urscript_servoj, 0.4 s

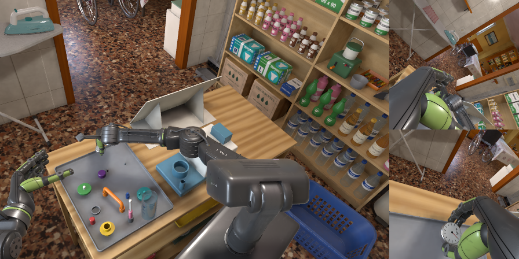R joints 78 9 -88 46 45 -65 83, 707 -108 78, 9 10 -99, 85 -53 2, 34, tips 15 21 124, 24 70 125, 6 70 125, -10 41 58, -21 40 52. L joints 43 58 -16 118 93 -47 92, 483 163 432, 7 -100 0, -97 -7 25, 96, tips 15 12 123, 21 -106 124, 4 -106 125, -13 -107 122, -28 -104 102. Torso joints 474. Base. Camera -7 330 1060, 38 -60 -71, -75 -65 15
servoj([1.3581, 0.1559, -1.5436, 0.8080, 0.7771, -1.1270, 1.4542]) # right
rq_move(164) # right
set_thumb([0.015, 0.021, 0.124]) # right
set_index([0.024, 0.070, 0.125]) # right
set_middle([0.006, 0.070, 0.125]) # right
set_ring([-0.010, 0.041, 0.058]) # right
set_little([-0.021, 0.040, 0.052]) # right
servoj([0.7485, 1.0168, -0.2711, 2.0529, 1.6295, -0.8207, 1.6066]) # left
rq_move(0) # left
set_thumb([0.015, 0.012, 0.123]) # left
set_index([0.021, -0.106, 0.124]) # left
set_middle([0.004, -0.106, 0.125]) # left
set_ring([-0.013, -0.107, 0.122]) # left
set_little([-0.028, -0.104, 0.102]) # left
set_torso([0.474])
set_base([0.000, 0.000, 0.0000])

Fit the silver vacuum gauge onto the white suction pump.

servoj([1.3653, 0.1830, -1.5410, 0.8572, 0.7756, -1.1391, 1.4551]) # right
rq_move(203) # right
set_thumb([0.016, 0.043, 0.118]) # right
set_index([0.023, 0.059, 0.123]) # right
set_middle([0.005, 0.058, 0.121]) # right
set_ring([-0.010, 0.042, 0.056]) # right
servoj([0.7487, 1.0170, -0.2713, 2.0534, 1.6288, -0.8207, 1.6076]) # left
set_base([0.000, 0.000, -0.0001])
